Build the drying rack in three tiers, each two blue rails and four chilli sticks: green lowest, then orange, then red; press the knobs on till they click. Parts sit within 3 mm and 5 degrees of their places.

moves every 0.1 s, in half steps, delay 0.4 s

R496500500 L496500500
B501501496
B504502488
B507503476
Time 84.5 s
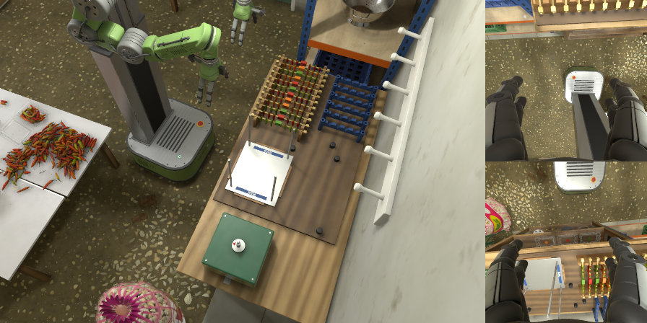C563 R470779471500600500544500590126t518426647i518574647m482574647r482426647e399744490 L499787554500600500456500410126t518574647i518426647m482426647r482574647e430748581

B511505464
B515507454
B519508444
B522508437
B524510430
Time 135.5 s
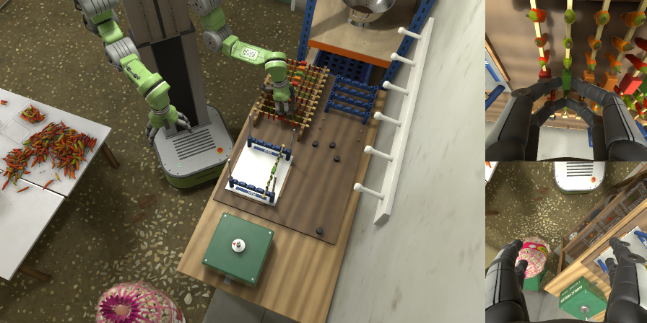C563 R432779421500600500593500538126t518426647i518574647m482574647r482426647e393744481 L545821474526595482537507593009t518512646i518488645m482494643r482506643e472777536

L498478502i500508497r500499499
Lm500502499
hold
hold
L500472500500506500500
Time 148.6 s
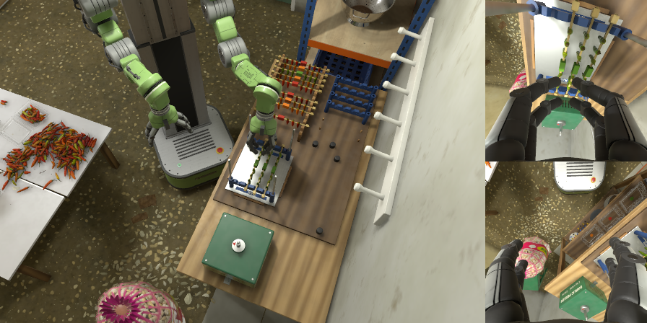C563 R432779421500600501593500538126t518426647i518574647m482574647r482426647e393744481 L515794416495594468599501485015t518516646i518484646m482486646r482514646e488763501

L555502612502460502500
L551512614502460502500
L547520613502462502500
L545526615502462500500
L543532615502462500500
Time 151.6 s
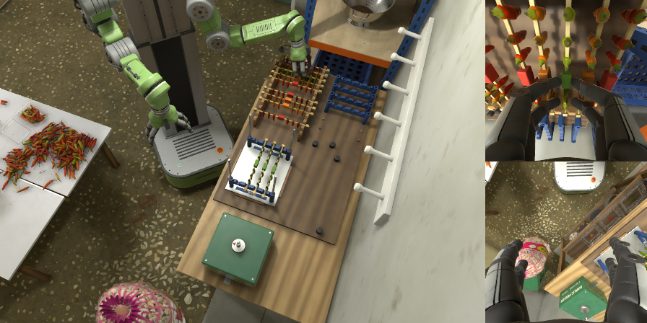C563 R432779421500600500593500538126t518426647i518574647m482574647r482426647e393744481 L566820526528594482537506593012t518514645i518486646m482484646r482516646e473775535

Lm500505500
Lr500496500
Lt500499500i500503500m500503499r500497499
Lt501493498i500511496m500509495r500490495
Lt501489496i500517493m500516492r500484492
Lt500489495i500517492m500514493
L496502500t500488496i500518493m500512495r500489495
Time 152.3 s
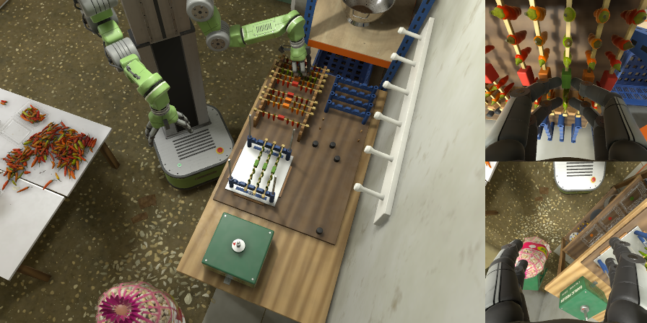C563 R432779421500600500593500538126t518426647i518574647m482574647r482426647e393744481 L566820526528594482537506593012t518514645i518486646m482488647r482512646e473775535

L496488500
L498472500t500488495
L498462502t500490495i500515493m500508496r500491496
L498464502t500494497i500509496m500502499r500497499
L498476502t500496498i500507497m500501500r500499500
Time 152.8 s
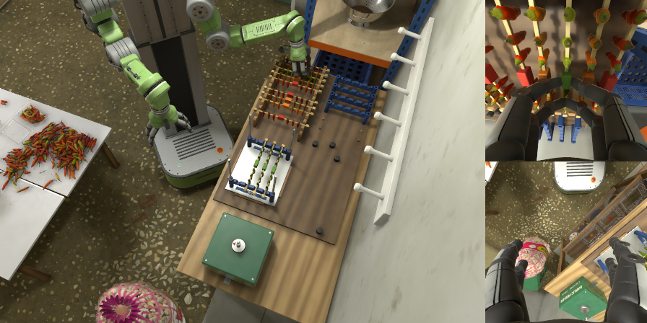C563 R432779421500600500593500538126t518426647i518574647m482574647r482426647e393744481 L566821526528594482537506593008t518512645i518487645m482494643r482505643e472775535

Lm500501500
hold
hold
L498474498
L496444494500504500500
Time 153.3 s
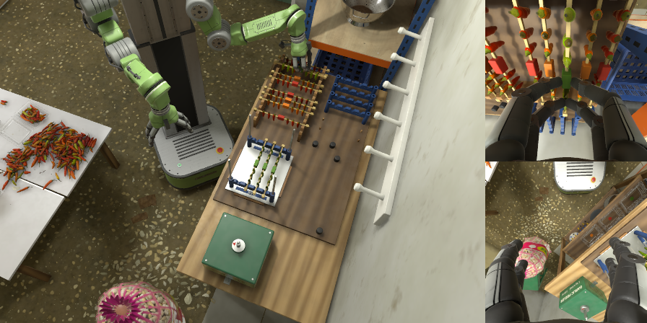C563 R432779421500600500593500538126t518426647i518574647m482574647r482426647e393744481 L565813526528594482537506593010t518513646i518487646m482493644r482506644e474774535

L487418482500516500500
L475406463500528500500t500493497i500509496m500504498r500496498
L464410439502536500500t500492497i500511496m500506497r500494497
L454424421502538500500t500491496i501513495m500508496r500492496
L449444406500540500500t500489496i501515494m500509496r500491496
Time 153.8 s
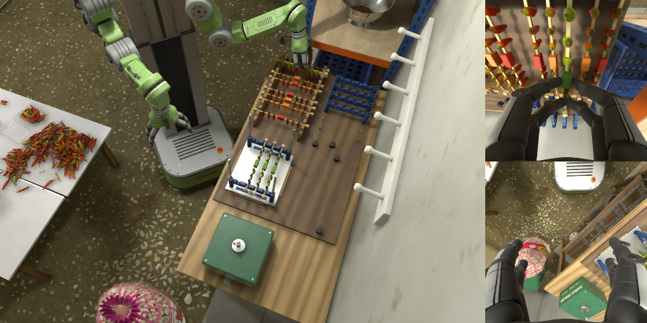C563 R432779421500600500593500538126t518426647i518574647m482574647r482426647e393744481 L565805525528594481540506592010t518513646i518487646m482493644r482506644e475773535

L445460398500540500500t500488495i501517493m500511495r500489495
L445472392500540500500i501517492m500512494
L445480390500540500500
L447486390500540500500r500489495
L449488388500540500500
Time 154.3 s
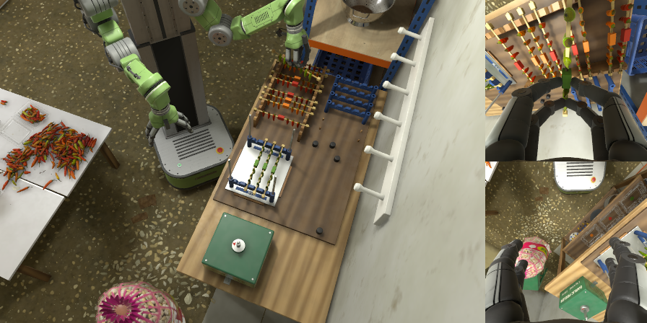C563 R432779421500600500593500538126t518426647i518574647m482574647r482426647e393744481 L554785505521594475568504573009t518512646i518487646m482494644r482505643e477767534

L451488388498540500500
L453488387498540500500
L455490387498540500500
L453494385498540500500
L451498386498538498500
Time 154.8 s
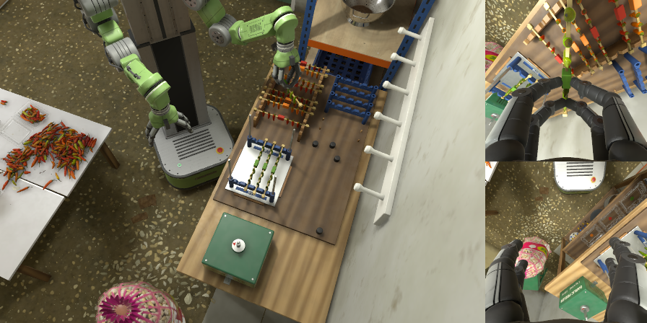C563 R432779421500600500593500538126t518426647i518574647m482574647r482426647e393744481 L541781478513595471588503548009t518512646i518488646m482494643r482505643e479764531

L449500388498538498500
L441506392498540498500
L435512398498540498500
L429526406498540498500
L425540414498538500500
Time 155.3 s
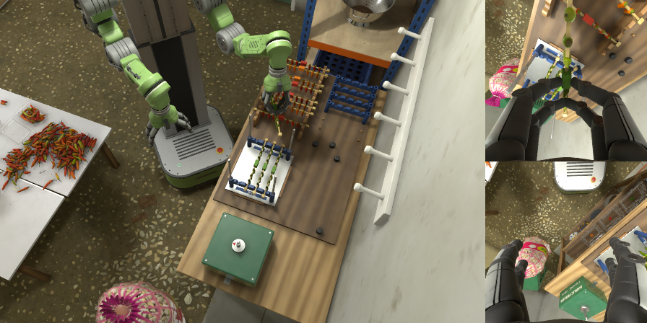C563 R432779421500600500593500538126t518426647i518574647m482574647r482426647e393744481 L527779443501595468600502509009t518512646i518488645m482494643r482505643e487762517

L428562430498534500500
L440584446498530498500
L461604469498520500500
L480610487
L490596498
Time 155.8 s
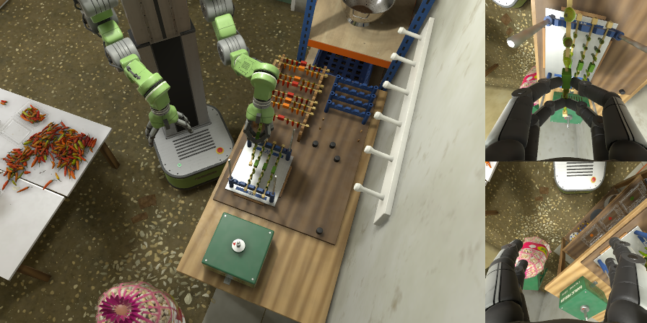C563 R432779421500600500593500538126t518426647i518574647m482574647r482426647e393744481 L508787417491595470596501473009t518512646i518488645m482494643r482505643e488761502

L496574502
L498550502i501517493
L500530502
L500514502t500490495i501514494m500508496r500492496
Lt500494498i501508497m500503499r500497499
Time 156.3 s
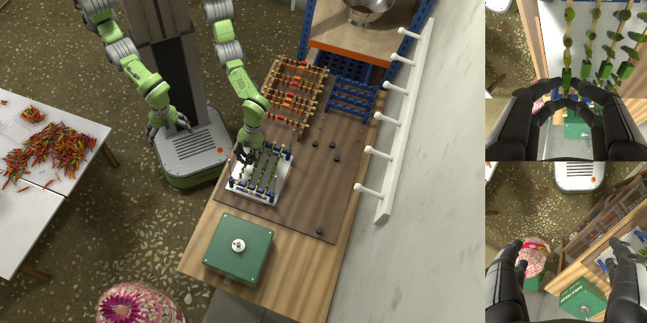C563 R432779421500600500593500538126t518426647i518574647m482574647r482426647e393744481 L501813411487595471593501462009t518512646i518488645m482494643r482505643e484766501

Lt500495498i501507497m500502499r500498499
Lt500493497i501510496m500504498r500496498
Lt500494497i501508497m500504498r500496498
Lt500498499i500503499m500502499r500499499
L498500502t500501500i500499500m500499500r500501500
L498498502t500501500i500499500r500501500
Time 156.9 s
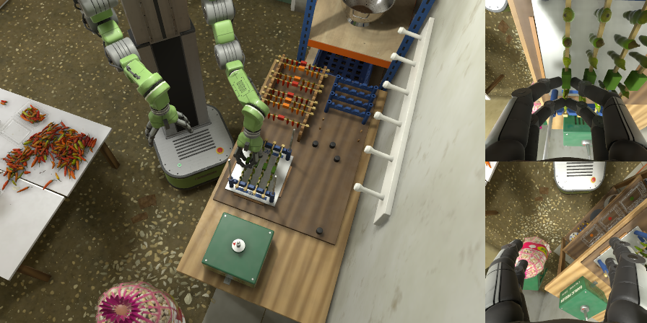C563 R432779421500600500593500538126t518426647i518574647m482574647r482426647e393744481 L501818411488595470593500462009t518513646i518487646m482493644r482506644e484768502

L500494502t500502500i500498500m500498500r500502500
L500472502t500502500m500498500r500502500
L500446504500506498500
L506418508506520496500m500496501r500505501
L514400512510532494500m500495502r500506502
L529394523512538494500t500501501i500499501m500494502r500506502
L543400537512540492500r500505502
L560414552512542492500m500497501
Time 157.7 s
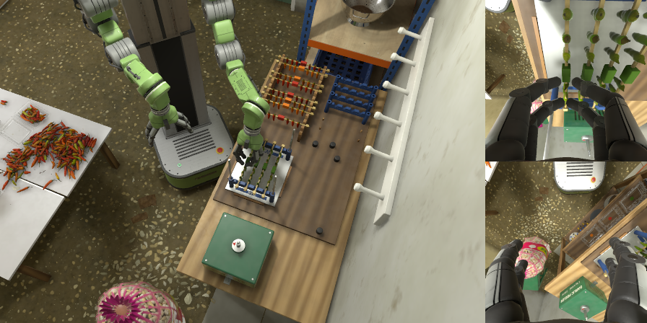C563 R432779421500600500593500538126t518426647i518574647m482574647r482426647e393744481 L501812411488595471592500461015t518516646i518485646m482491644r482509644e484767502

L572430562512542490500
L582448568512542490500
L588464573510542488500
L592480573510542486500
L594492571508542486500
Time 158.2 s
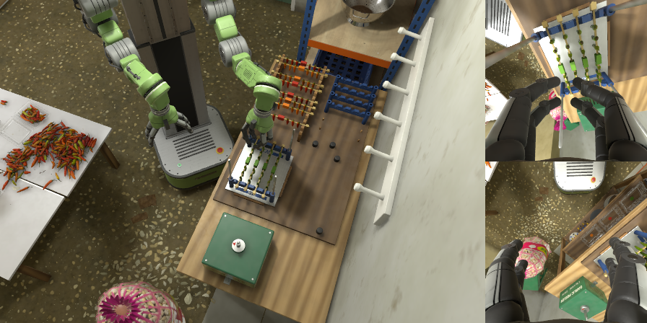C563 R432779421500600501593500538126t518426647i518574647m482574647r482426647e393744481 L511787419486598484573499432017t518517647i518483647m482484646r482516646e491754495

L596504567508542486500
L596514565506540486500
L598522563504540486500
L598528561502540484500
L596532557502540484500
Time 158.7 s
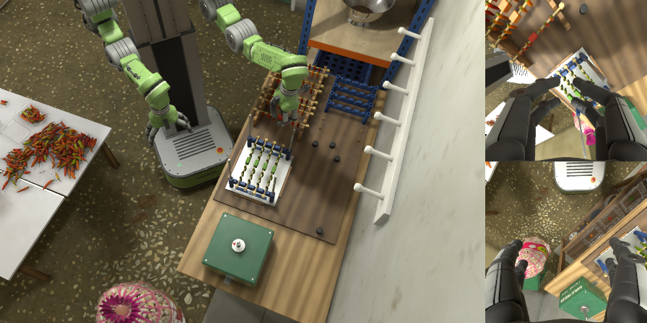C563 R432779421500600500593500538126t518426647i518574647m482574647r482426647e393744481 L535778438494600496542499409017t518517647i518483647m482484646r482516646e497741500

L596536555500542484500
L596540553498542484500
L597544551498540484500
L595544549496540484500
L595546549496538484500
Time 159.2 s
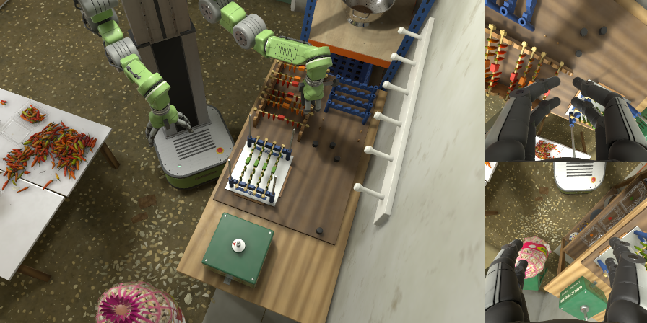C563 R432779421500600500593500538126t518426647i518574647m482574647r482426647e393744481 L563785454505600500505500400017t518517647i518483647m482484646r482516646e505742505

L597548547496524488500
L595548545
L587544541
L573540534
L547534521
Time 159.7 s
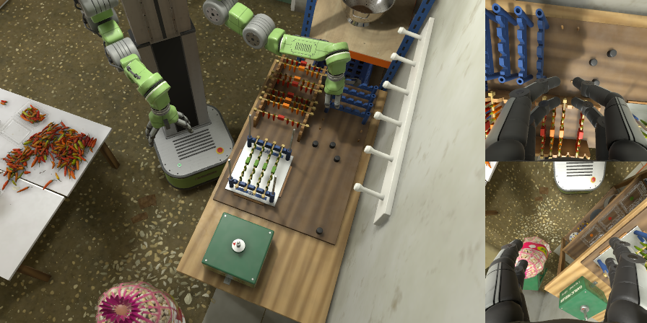C563 R432779421500600500593500538126t518426647i518574647m482574647r482426647e393744481 L590797468517598494467500406017t518517647i518483647m482484646r482516646e514746511

L520526509
L504514504
hold
hold
hold
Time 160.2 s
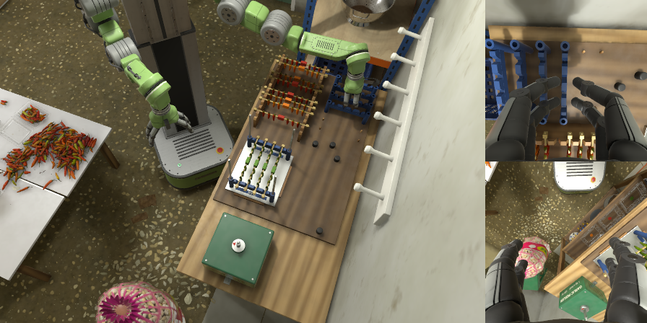C563 R433779421500600500593500538126t518426647i518574647m482574647r482426647e393744481 L612809477518598493463500407017t518517647i518483647m482484646r482516646e529743512

hold
hold
L496514500
L496530500500502500500
L496542500
